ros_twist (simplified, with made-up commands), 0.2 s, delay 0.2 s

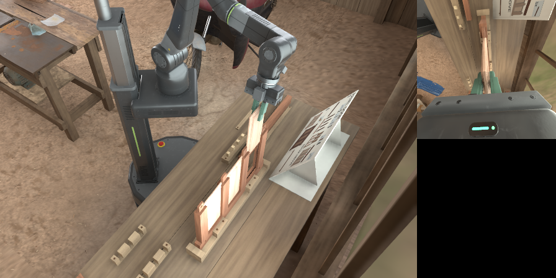R 369 -461 1203, -17 -22 -96, 79 -61 0, 14. Base. Camera 193 -1267 2072, 1 63 -77, 100 -4 -1

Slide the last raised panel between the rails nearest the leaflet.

twist: {linear: {x: -0.002, y: -0.001, z: -0.179}, angular: {x: 0.00, y: 0.00, z: 0.00}}
gripper: {position: 0.000}
cmd_vel: {linear: {x: 0.000, y: 0.000}, angular: {z: 0.00}}
